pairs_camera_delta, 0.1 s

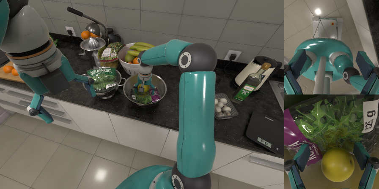R 15 -14 769, 0 64 77, -99 -12 10, 86. L -170 28 319, 0 64 77, 73 -53 44, 96. Camera 1509, 0 -64 -77

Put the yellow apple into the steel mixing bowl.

R: position x=+0 y=+0 z=+0 rotation rx=+0.1 ry=-0.1 rz=+0.0 grip=-1 | L: position x=+0 y=+0 z=+0
